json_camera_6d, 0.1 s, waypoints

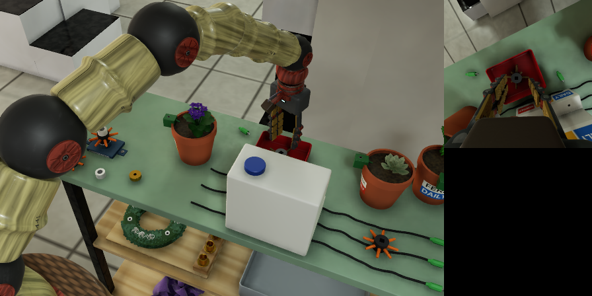R 174 -31 1193, 4 67 74, 71 50 -49, 52. Base. Camera 914, 1 -71 -70
{"arm": {"position": [0.174, -0.031, 1.193], "rotation": [0.701, -0.549, 0.456, 0.712, 0.503, -0.490], "gripper": 0.052}, "base": [0.000, 0.000, 0.000]}

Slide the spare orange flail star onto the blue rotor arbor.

{"arm": {"position": [0.196, -0.089, 1.103], "rotation": [0.618, -0.778, 0.114, 0.711, 0.492, -0.502], "gripper": 0.052}, "base": [0.001, 0.000, 0.000]}
